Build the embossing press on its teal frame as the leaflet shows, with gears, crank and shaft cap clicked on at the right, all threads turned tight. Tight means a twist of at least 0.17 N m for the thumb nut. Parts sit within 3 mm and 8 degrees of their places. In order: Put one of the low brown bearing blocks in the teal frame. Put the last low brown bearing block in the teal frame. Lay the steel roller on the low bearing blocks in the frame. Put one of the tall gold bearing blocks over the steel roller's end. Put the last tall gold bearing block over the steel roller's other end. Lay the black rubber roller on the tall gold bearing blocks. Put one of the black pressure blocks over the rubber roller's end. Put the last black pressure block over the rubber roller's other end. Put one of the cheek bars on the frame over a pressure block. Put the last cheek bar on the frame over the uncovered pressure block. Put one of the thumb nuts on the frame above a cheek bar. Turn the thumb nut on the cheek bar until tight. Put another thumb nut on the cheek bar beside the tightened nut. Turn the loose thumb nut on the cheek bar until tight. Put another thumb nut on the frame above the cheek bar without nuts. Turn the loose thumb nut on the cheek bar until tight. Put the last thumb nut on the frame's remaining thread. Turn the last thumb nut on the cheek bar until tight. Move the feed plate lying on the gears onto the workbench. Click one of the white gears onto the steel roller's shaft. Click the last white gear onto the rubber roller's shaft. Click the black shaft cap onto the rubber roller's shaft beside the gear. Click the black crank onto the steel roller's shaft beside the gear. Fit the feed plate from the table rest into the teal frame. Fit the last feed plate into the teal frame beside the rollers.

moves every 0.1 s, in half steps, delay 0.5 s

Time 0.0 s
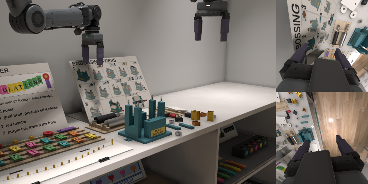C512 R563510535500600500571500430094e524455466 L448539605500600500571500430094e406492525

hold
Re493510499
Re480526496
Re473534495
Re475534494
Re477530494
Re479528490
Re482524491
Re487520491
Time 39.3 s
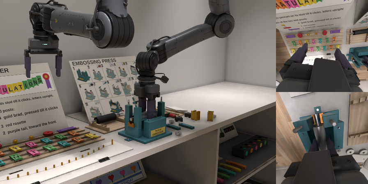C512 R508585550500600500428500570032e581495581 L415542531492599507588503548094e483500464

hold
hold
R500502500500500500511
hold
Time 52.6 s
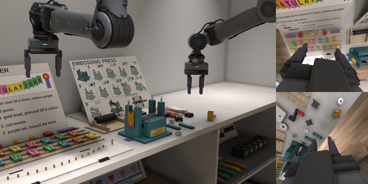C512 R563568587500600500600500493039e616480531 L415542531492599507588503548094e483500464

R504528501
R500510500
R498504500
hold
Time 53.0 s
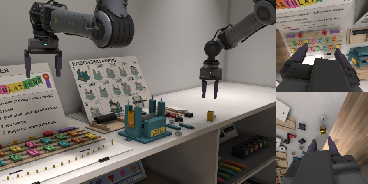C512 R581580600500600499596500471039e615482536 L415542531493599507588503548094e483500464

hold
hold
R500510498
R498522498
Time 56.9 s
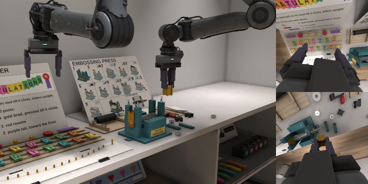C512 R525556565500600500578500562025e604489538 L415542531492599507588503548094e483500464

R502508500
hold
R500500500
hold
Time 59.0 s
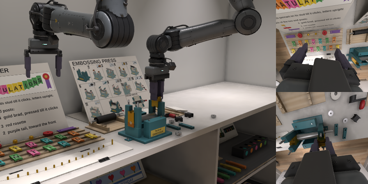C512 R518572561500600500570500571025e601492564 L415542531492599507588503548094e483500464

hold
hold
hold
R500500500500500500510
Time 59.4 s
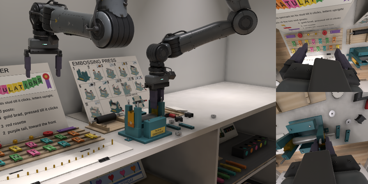C512 R518578561500600500570500571025e600492569 L415542531492599507588503548094e483500464

R500500500500500500508
hold
hold
hold
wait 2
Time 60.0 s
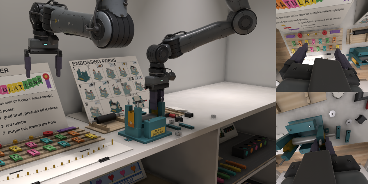C512 R518579561499600500570500571025e600492570 L415542531492599507588503548094e483500464

hold
R500482500
R498458500500502500513
R488428500500508502500
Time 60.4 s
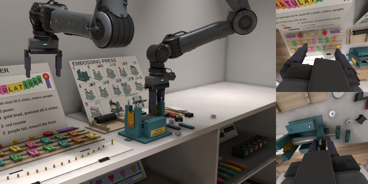C512 R518579561500600500570500571033e600492570 L415542531492599507588503548094e483500464

R476414508500518500500
R451440521500540498500
R423476532500564498500
R402508542500580498500
R394530543500588500500
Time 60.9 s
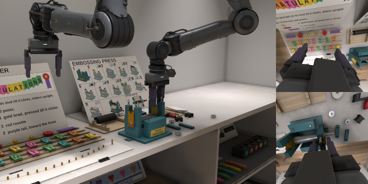C512 R518572561499600500571501570033e601492561 L415542531493599507588503548094e483500464

R390540544500590500500
R390540544500590500500
R388540544502590500500
R394544543502586500500
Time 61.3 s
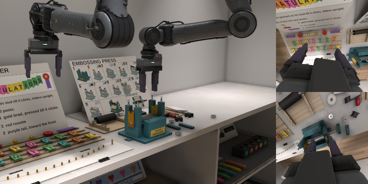C512 R504562566500600500592501539046e586497548 L415542531492599507588503548094e483500464

R420554534502564500500e411492530
R452562519502540502500e436490524
R480548510502520502500
R493528503
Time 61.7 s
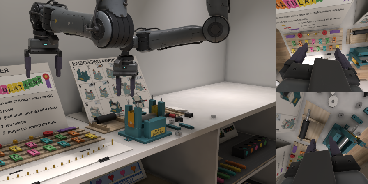C512 R480571576500600499596499471046e563500557 L415542531492599507588503548094e483500464

R500514500
R500506500
hold
hold
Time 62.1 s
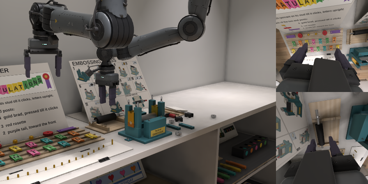C512 R465582582500600499575499434046e548498561 L415542531492599507588503548094e483500464

hold
R502514500
R500530500
R498544502500502500500
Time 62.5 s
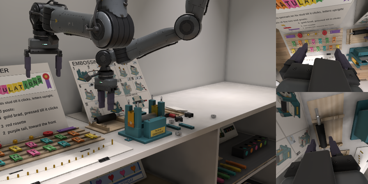C512 R465585582500600500575500434046e547498562 L415542531492599507588503548094e483500464

R498550502
R500540500
R500524500
R500512500
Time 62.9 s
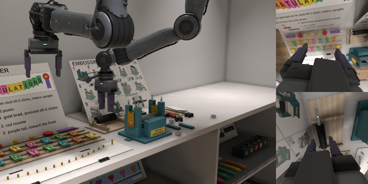C512 R465587582500600500575500434046e547498562 L415542531492599507588503548094e483500464

hold
hold
R500498500500500500460
R500500500500500500460
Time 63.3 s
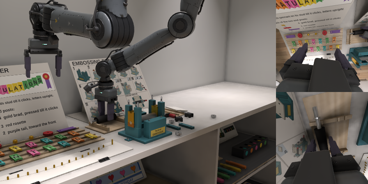C512 R465597582500600500574500433046e541496563 L415542531492599507588503548094e483500464

R500500500500500500460
hold
R500500500500500500460
R500500500500500500468
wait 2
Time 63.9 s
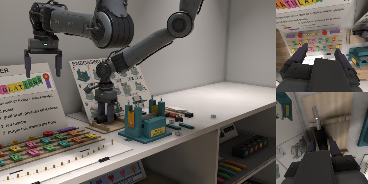C512 R464598582500600500574500433042e540496563 L415542531492599507588503548094e483500464

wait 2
R500484500
R500462500
R500430500
R507404497
R524398482
R545406466
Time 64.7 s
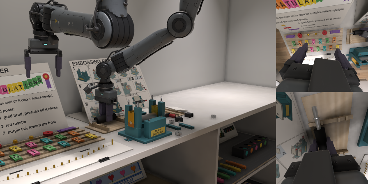C512 R465597582500600500574500433031e540496563 L415542531492599507588503548094e483500464

R567430450500502498500
R581450440500504498500
R588462433
R590466432500502500500
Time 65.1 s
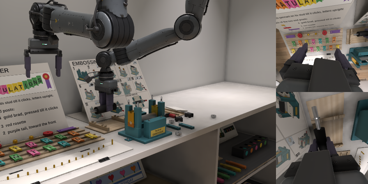C512 R465583582500600500574500433031e548498560 L415542531493599507588503548094e483500464

R590468432500504500500
R588474433
R574498443498502500500
R557524456498502500500
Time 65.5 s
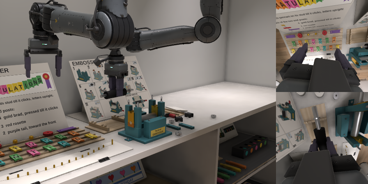C512 R481566570500600500573500432031e573500554 L415542531493599507588503548094e483500464

R536544472
R516552489
R503540496e496502501
R498520500
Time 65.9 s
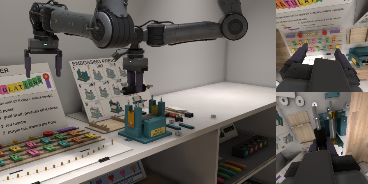C512 R499560557500600501572501430031e589497555 L415542531493599507588503548094e483500464

R499506504
hold
hold
hold
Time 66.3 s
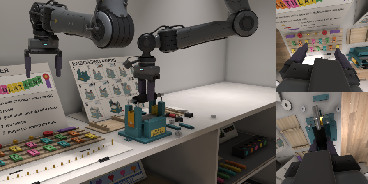C512 R508570550500600500571500430031e596495556 L415542531493599507588503548094e483500464

hold
hold
R500500500
R500504500
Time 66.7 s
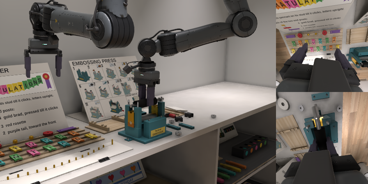C512 R507572550500600500571500430031e595495557 L415542531492599507588503548094e483500464

R500506500
R500508502
R500508502
R500508500
R500508500
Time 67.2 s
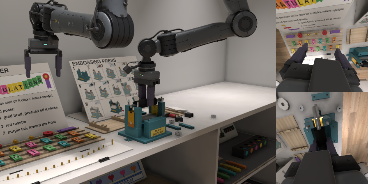C512 R508573550500600500571500430031e595495557 L415542531492599507588503548094e483500464

R500508500
R500508500
R500508500
R498504500
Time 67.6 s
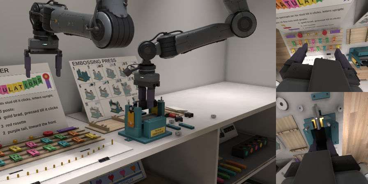C512 R508575550500600500571500430031e595495556 L415542531492599507588503548094e483500464

hold
hold
R500500500
hold
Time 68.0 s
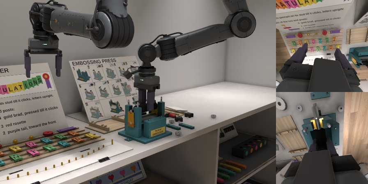C512 R508577550500600500571500430031e594496556 L415542531492599507588503548094e483500464

R500502500500500500511
hold
hold
hold
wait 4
